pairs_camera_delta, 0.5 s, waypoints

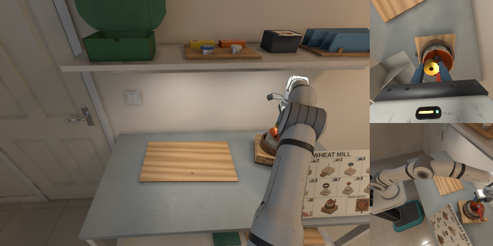R 491 10 868, 0 80 60, 30 -57 76, 36. Base. Camera 784, 0 -79 -61

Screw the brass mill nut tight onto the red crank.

position x=+31 y=-4 z=+12 rotation rx=+0.5 ry=+0.0 rz=-0.1 grip=-36 | base forward=+0 left=+0 turn_left=+0.0
